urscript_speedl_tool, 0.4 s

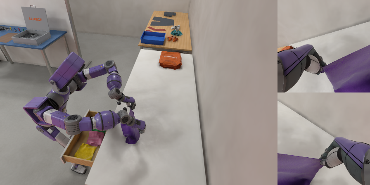R 27 972 711, 3 99 16, 100 -3 -2, 0, tips 15 43 124, 22 49 125, 7 49 126, -13 47 122. L -41 971 908, 11 99 -6, -91 8 -41, 0, tips 4 -53 120, 20 -42 122, 9 -58 129, -12 -47 122. Base. Camera 1956, 1 66 75, 100 -2 0

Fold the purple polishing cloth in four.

speedl(in_tool([0.000, 0.002, 0.003, -0.02, 0.00, 0.00]), a=5) # right
rq_move(255) # right
set_thumb([0.000, 0.000, 0.000]) # right
set_index([0.000, 0.000, 0.000]) # right
set_middle([0.000, 0.000, 0.000]) # right
set_ring([0.000, 0.000, 0.000]) # right
speedl(in_tool([0.000, -0.002, 0.003, 0.00, 0.00, 0.01]), a=5) # left
rq_move(255) # left
set_thumb([0.000, 0.000, 0.000]) # left
set_index([0.000, 0.000, 0.000]) # left
set_middle([0.000, 0.000, 0.000]) # left
set_ring([0.000, 0.000, 0.000]) # left
set_base([0.000, 0.000, 0.000])
